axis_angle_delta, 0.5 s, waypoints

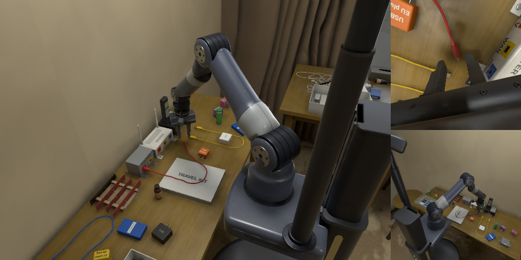R 510 -260 73, 0 0 -100, 77 64 0, 34. Base. Camera -10 667 894, 35 -72 -60, -91 -41 -4

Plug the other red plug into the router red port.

position: -0.1 0.0 -5.9
base: 0.0 0.0 0.0
